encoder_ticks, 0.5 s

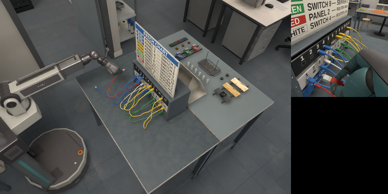R joints 18 97 123 -34 -62 96, 726 -312 234, 54 -5 -84, -11 -99 -1, 0, tips 19 43 121, 17 65 123, 7 32 70, -8 28 64, -17 31 57. Torso joints 704. Base. Camera 28 -1194 1400, 44 40 -80, 67 -74 0
2258,3149,123,1664,1339,3139,0,19,43,121,17,65,123,7,32,70,-8,28,64,-17,31,57,704,0,0,2048

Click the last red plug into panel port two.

2299,3108,185,1619,1426,3174,0,21,69,106,20,36,112,7,32,70,-8,28,63,-16,31,58,704,0,0,2048
